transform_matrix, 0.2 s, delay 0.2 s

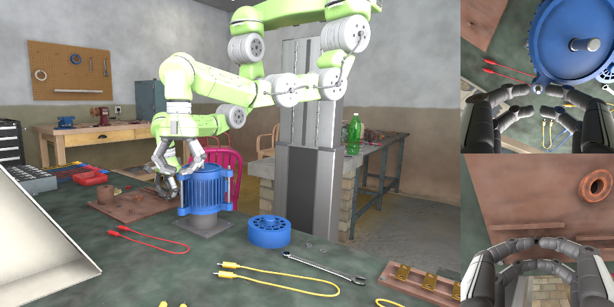R 449 -237 11, -9 0 -100, -1 -100 0, 6, tips 18 -12 131, 18 11 131, -18 6 130, -18 -7 130. L 613 9 166, 7 5 -100, -57 82 0, 21, tips 18 18 130, 18 -18 130, -18 -12 130, -18 12 130. Base. Camera 1076 573 356, -75 -64 -18, -65 76 1
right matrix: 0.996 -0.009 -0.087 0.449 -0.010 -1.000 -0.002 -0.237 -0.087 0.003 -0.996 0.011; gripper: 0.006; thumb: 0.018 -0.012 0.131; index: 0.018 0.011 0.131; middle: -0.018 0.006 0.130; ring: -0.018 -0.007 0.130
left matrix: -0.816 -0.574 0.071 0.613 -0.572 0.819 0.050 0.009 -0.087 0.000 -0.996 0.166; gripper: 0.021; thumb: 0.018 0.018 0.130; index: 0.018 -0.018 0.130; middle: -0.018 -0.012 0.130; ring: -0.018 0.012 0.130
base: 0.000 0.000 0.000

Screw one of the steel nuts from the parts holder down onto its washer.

right matrix: 0.996 -0.009 -0.088 0.448 -0.010 -1.000 -0.002 -0.238 -0.088 0.003 -0.996 0.012; gripper: 0.000; thumb: 0.018 -0.007 0.128; index: 0.018 0.003 0.127; middle: -0.018 0.002 0.127; ring: -0.018 -0.002 0.127
left matrix: -0.816 -0.574 0.072 0.613 -0.571 0.819 0.051 0.008 -0.088 0.000 -0.996 0.168; gripper: 0.020; thumb: 0.018 0.021 0.132; index: 0.018 -0.015 0.130
